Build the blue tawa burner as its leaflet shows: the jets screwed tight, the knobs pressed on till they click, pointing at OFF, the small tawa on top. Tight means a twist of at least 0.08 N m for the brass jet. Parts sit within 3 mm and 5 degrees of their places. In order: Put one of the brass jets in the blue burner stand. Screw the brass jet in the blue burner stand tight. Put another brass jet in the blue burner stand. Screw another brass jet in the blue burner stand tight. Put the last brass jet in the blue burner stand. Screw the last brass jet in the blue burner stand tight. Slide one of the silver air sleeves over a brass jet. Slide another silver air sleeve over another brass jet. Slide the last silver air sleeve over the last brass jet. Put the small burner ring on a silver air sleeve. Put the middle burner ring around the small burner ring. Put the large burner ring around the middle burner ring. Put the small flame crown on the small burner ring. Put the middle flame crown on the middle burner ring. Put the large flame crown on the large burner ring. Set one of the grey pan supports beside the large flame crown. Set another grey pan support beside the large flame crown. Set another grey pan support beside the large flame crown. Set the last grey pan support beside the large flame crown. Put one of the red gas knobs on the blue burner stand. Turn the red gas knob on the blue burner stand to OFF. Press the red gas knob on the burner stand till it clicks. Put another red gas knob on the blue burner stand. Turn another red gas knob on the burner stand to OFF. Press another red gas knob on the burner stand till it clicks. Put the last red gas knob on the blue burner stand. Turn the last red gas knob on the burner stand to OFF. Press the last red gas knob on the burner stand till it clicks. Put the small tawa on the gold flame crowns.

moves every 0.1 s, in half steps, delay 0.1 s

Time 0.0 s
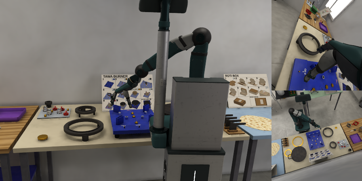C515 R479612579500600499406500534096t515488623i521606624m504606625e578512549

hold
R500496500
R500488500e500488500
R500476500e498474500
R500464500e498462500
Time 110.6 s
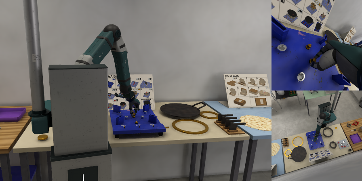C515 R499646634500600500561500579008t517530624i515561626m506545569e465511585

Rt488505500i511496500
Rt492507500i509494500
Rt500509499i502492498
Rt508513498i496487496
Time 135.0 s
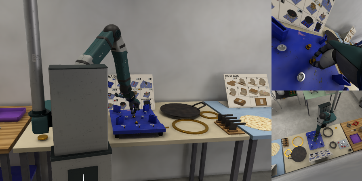C515 R499646634500600500561500579001t510535624i521557626m506545569e465511585

Rt511516493i498484493
Rt510517494i499483493
hold
Rt503498500i498501500
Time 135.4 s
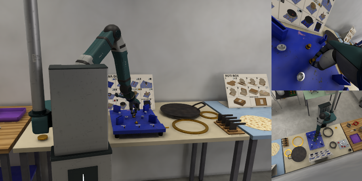C515 R499646634500600500562500579003t514534624i517558626m506545569e465511585

R498500500t503495500i499504500
Rt502495500i499504500
Rt497497500i503502500
Rt491501500i508499500
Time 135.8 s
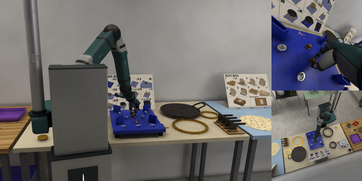C515 R499646634500600500561500579009t517529624i516562626m506545569e465511585

Rt488504500i511496500
Rt490506500i510495500
Rt497508500i503493499
Rt506512498i496488496
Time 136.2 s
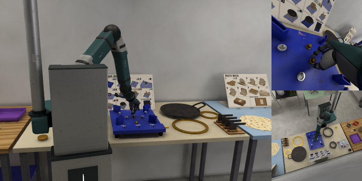C515 R499646634500600500561500579003t504533624i528558626m506545569e465511585

Rt512515496i493484494
Rt513510498i494487496
Rt513509498
Rt512510497i495488494
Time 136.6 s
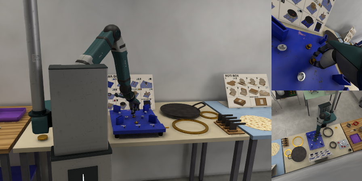C515 R499646634500600500561500579000t509537624i525555626m506545569e465511585

Rt511512496
Rt511514495i496486493
Rt510515494i496485493
Rt509516493
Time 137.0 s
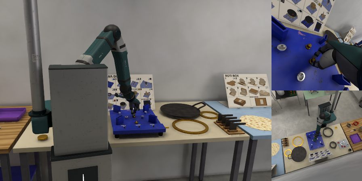C515 R499646634500600500561500579001t513535625i522557626m506545569e465511585

Ri498483493
hold
Rt501499500i499500500
Rt500497500i500503500
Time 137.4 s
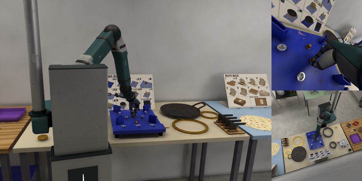C515 R499646634500600500561500579003t518534624i516558626m506545569e465511585

Rt500495500i500504500
Rt498497500i502503500
Rt492499500i506501500
Rt488503500i510498500
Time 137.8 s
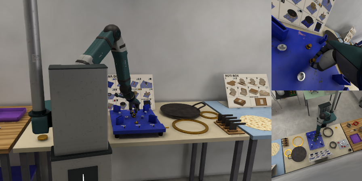C515 R499646634500600500561500579009t515529624i518562626m506545569e465511585

Rt488505500i510495500
Rt494507499i506493499
Rt503510499i499490498
Rt510514497i494485495
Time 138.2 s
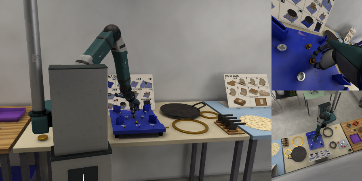C515 R499646634500600500561500579001t504535624i528556625m506545569e465511585

Rt512514497i493484495
Rt513509498i495488495
Ri495488495
Rt513511497
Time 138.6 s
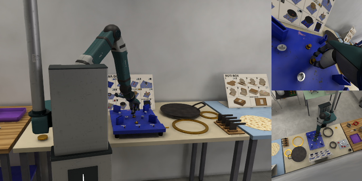C515 R499646634500600500562500579000t508537624i525555626m506545569e465511585

Rt512513496i495487494
Rt512514494i495486493
Rt512515494i496485493
hold
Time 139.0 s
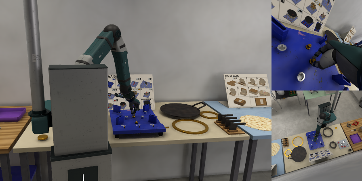C515 R499646634500600500561500579001t511535624i520558626m506545569e465511585

hold
Rt508518493i500483493
Rt503498500i496502500
Rt503495500i497505500
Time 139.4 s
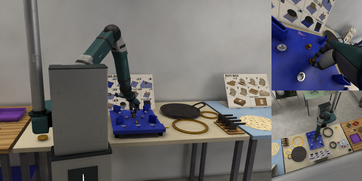C515 R499646634500600500561500579003t514534624i518558626m506545569e465511585

Rt501495500
Rt496497499i504502499
Rt490501500i509499500
Rt488505500i511496500
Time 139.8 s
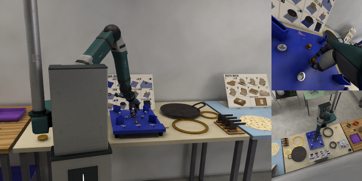C515 R499646634500600500561500579009t514529624i518562625m506545569e465511585

Rt491507500i508494500
Rt500509499i502491498
Rt508513498i496487496
Rt512515497i493484495
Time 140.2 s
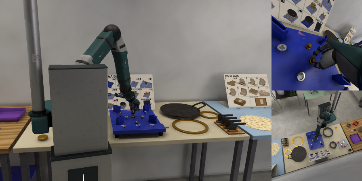C515 R499646634500600500561500579000t506538624i527555625m506545569e465511585

Rt513509498i494488496
hold
Rt512510497
Rt512512496i495487494
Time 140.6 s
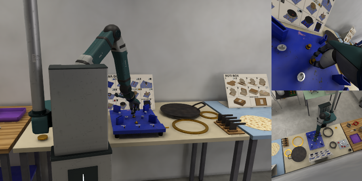C515 R499646634500600500562500579000t509536624i524555626m506545569e465511585

Rt512514495i495486493
Rt512515494
Ri498484493
hold
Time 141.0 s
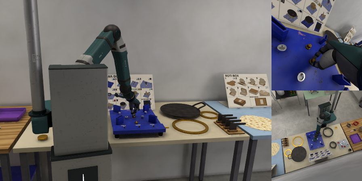C515 R499646634500600500561500579002t513534624i519558626m506545569e465511585

Rt508517493
Rt503499500i498500500
Rt502496500i498503500
Rt502496500i499504500
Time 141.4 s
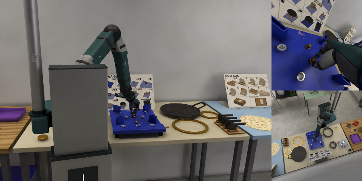C515 R499646634500600500561500579006t516532624i516560626m506545569e465511585

Rt498497499i502503499
Rt492500500i507500500
Rt488503500i511497500
Rt489506500i511495500
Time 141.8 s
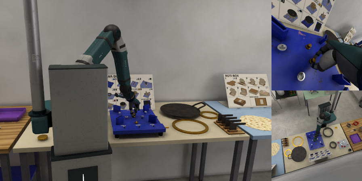C515 R499646634500600500561500579009t511530624i520562626m506545569e465511585

Rt496507499i505493499
Rt505511498i498489497
Rt511515497i493484495
Rt513510499i493487496
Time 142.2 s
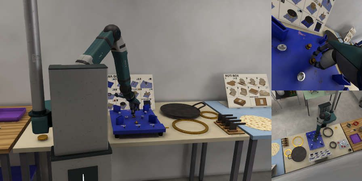C515 R499646634500600500561500579000t507538623i527554625m506545569e465511585

hold
Rt512510497
Rt512512496i496487494
Rt512513495i496486493
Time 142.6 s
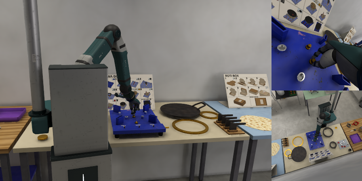C515 R499646634500600500561500579000t509536625i523556626m506545569e465511585

Rt511514495i496485493
Rt511516494
hold
Rt509517493
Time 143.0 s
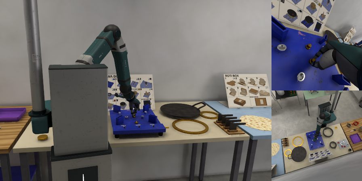C515 R499646634500600500561500579002t513534624i517558626m506545569e465511585

Rt503499500i499500500
Rt502497500i498502500
Rt502495500i498504500
Rt500496499i500503499
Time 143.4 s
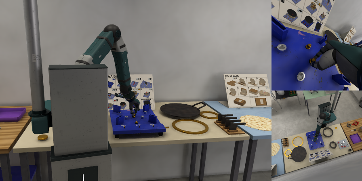C515 R499646634500600500561500579007t516531624i515561626m506545569e465511585

Rt495498499i506501499
Rt489502500i510498500
Rt488505500i511495500
Rt493507500i507494500
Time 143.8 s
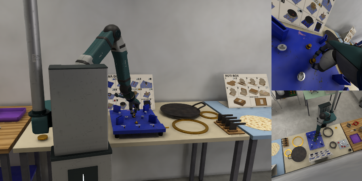C515 R499646634500600500561500579007t507531624i525560626m506545569e465511585

Rt501510499i500491498
Rt509514498i495486496
Rt512515497i493484494
R500500500t513509499i494488496
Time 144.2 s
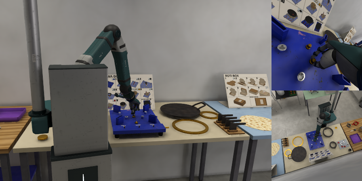C515 R499646634500600500561500579000t507538624i526554625m506545569e465511585

Rt513509498
Rt512511497i495487495
Rt512513495i496486493
Ri496485493
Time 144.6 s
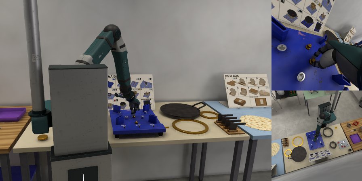C515 R499646634500600500561500579000t509536624i522556626m506545569e465511585

Rt512515494
hold
Rt511517494
Rt511517494i500483494
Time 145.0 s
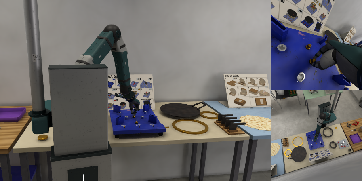C515 R499646634500600500561500579001t510535624i519557626m506545569e465511585

Rt507498500i497502500
Rt507494500i497505500
hold
Rt498497500i503502500
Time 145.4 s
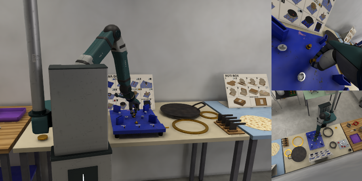C515 R499646634500600500561500579008t516530624i515562626m506545569e465511585

Rt491500500i508499500
Rt488504500i511496500
Rt490506500i510495500
Rt498508500i503493499
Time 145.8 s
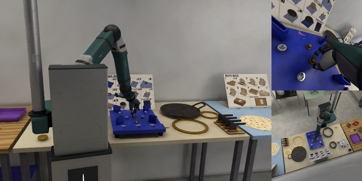C515 R499646634500600500561500579005t505532624i527559626m506545569e465511585

Rt506512498i496488496
Rt512515497i493484494
Rt513510498i494488495
Rt513509498
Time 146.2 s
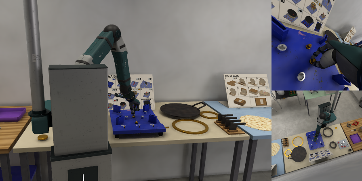C515 R499646634500600500561500579000t507538624i525554625m506545569e465511585

Rt513510497
Rt513512496
Rt513513495i496487494
Ri496486494
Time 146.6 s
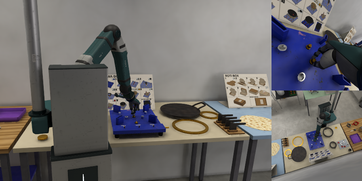C515 R498646634500600500561500579000t507537624i523556626m506545569e465511585

Rt513514494
Rt514516494
hold
Rt510498501i496502500
Rt510495501i495505500
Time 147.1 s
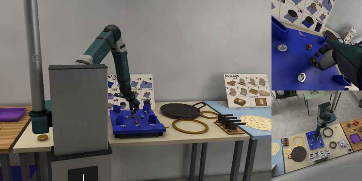C515 R498646634500600500561500579000t507536623i520556626m506545569e465511585

Rt510494501i496505500
Rt501496500i500503500
Rt493499500i506501500
Rt488503500i510497500
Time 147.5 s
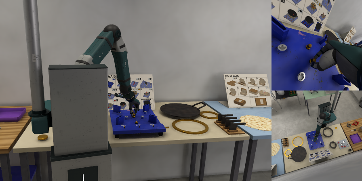C515 R499646634500600500561500579009t517530624i516562626m506545569e465511585

Rt488506500i511495500
Rt494507499i506493499
Rt503510499i499490498
Rt511514497i494485495
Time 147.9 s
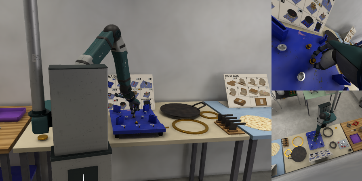C515 R499646634500600500561500579002t504534624i528558626m506545569e465511585

Rt512515497i493484494
Rt513509498i494488495
hold
Rt513511496
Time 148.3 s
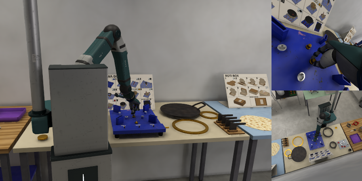C515 R499646634500600500561500579000t507537624i524555626m506545569e465511585

Ri496487494
Rt514513495
Rt514514494i496486493
Rt514515494
hold
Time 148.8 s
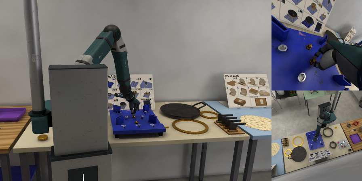C515 R498646634500600500561500579000t507536623i520556625m506545569e465511585

Ri500485494
Rt510511497i500489496
Rt510501500i498500499
Rt511494501i498506500
hold
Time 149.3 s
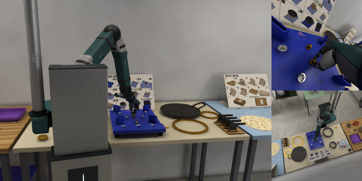C515 R499646634500600500561500579004t510533624i516558625m506545569e465511585

Rt504497500
hold
hold
hold
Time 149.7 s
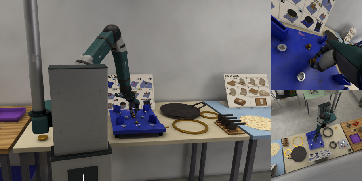C515 R499646634500600500561500579009t517529624i516562625m506545569e465511585

Rt499500500i500501500m500499503
Rt498500501i499502500m500499504
Ri500502500m500500503
Rt499499500i500503500m500500502
Rm500499501
R500502500t500499500m500499501
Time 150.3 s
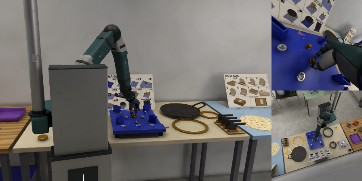C515 R499646634500600500561500579011t515529624i516564625m506545573e465511585

Rm500499501
R500502500
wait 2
R500502500
hold
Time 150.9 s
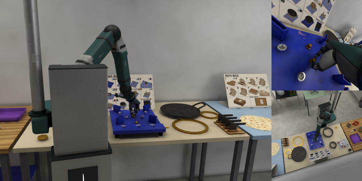C515 R499647634500600500561500579011t515528625i516565625m506543574e465512585

hold
R500502500
hold
hold
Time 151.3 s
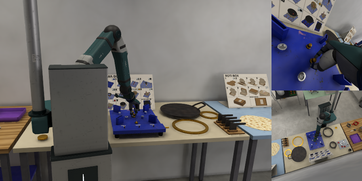C515 R499647634500600500561500579011t515528625i516565625m506543574e465512585

R500500500
hold
R500502500
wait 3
R500498500
R500496500
